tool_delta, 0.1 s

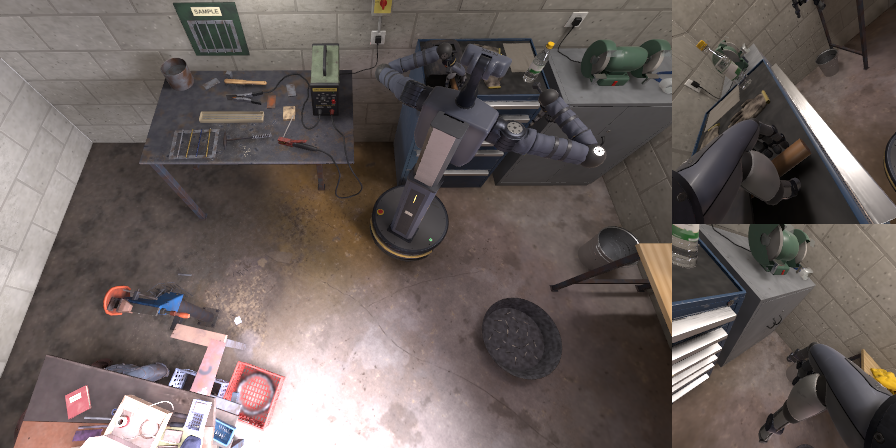R 1010 1258 1125, 0 100 0, 96 0 29, 72, tips 15 -12 123, 15 105 124, 6 44 74, -10 40 66, -21 39 60. L 624 1290 1409, 0 100 0, -100 0 2, 47, tips 15 -16 124, 21 -78 126, 4 -78 126, -13 -78 121, -28 -81 110. Base. Camera 2280, -1 91 41, 100 1 0

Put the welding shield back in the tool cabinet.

R500500500500500500499t500500501i500500500m500500500r500500500l500500499 L500500489500500500507t500504500i500496499m500496499r500496500l500496500 B500500500
